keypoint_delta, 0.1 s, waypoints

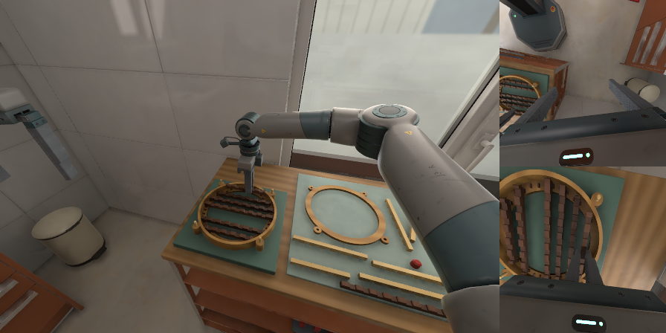R -1 491 525, 0 100 0, 26 0 96, 11. L -452 241 301, 0 100 0, -100 0 -7, 128. Base. Camera 560, 0 59 81, 100 0 0

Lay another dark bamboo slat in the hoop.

R499509501505501511499501490 L500500500499500500499501500 B500500500
